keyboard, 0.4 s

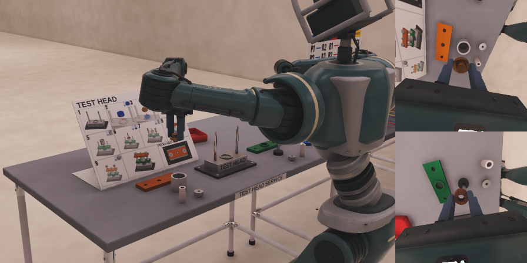R 318 502 1736, 0 100 0, 67 0 -74, 28. L -66 443 1390, 0 100 1, 67 0 -74, 35. Base. Camera 628, 0 30 95, 100 0 0

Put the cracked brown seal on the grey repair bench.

R> d39 f71 w27 x28 L> x35
